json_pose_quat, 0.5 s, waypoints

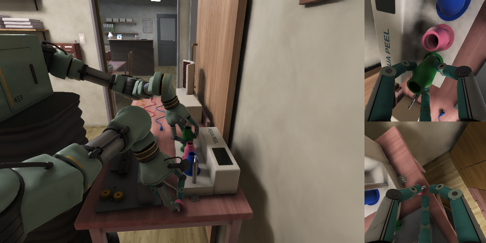R 544 -216 64, 40 -9 -91, -81 -50 -31, 19, tips 0 -18 147, 15 9 146, -15 9 147. L 610 67 99, 40 5 -91, -66 -67 -33, 40, tips 0 27 146, 24 -14 146, -26 -15 146. Base. Camera 528 -599 475, 8 91 -42, 100 -8 2
{"right": {"position": [0.544, -0.216, 0.064], "rotation": [0.066, -0.843, 0.495, -0.200], "gripper": 0.019, "thumb": [0.000, -0.018, 0.147], "index": [0.015, 0.009, 0.146], "middle": [-0.015, 0.009, 0.147]}, "left": {"position": [0.610, 0.067, 0.099], "rotation": [0.107, -0.897, 0.390, -0.178], "gripper": 0.040, "thumb": [0.000, 0.027, 0.146], "index": [0.024, -0.014, 0.146], "middle": [-0.026, -0.015, 0.146]}, "base": [0.000, 0.000, 0.000]}

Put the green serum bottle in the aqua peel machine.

{"right": {"position": [0.543, -0.216, 0.064], "gripper": 0.020, "index": [0.015, 0.009, 0.147], "middle": [-0.016, 0.009, 0.147]}, "left": {"position": [0.610, 0.067, 0.072], "rotation": [0.108, -0.898, 0.392, -0.169], "gripper": 0.025, "thumb": [0.000, 0.016, 0.142], "index": [0.010, -0.009, 0.141], "middle": [-0.010, -0.005, 0.140]}}
